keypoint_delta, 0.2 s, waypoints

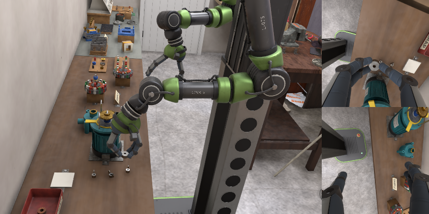R 69 566 1209, -27 95 -15, -96 -28 -9, 126, tips 0 -75 146, 12 74 147, -12 74 147. L -57 658 811, -1 100 0, -95 0 -30, 15, tips 0 16 144, 12 -15 147, -12 -17 147. Base. Camera 1607, 5 51 86, 100 -9 0

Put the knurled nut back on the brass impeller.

R500500500500500500500500500i500500500m500500500 L495441509515500504487500495t500490496i500510497m500510497 B500500500
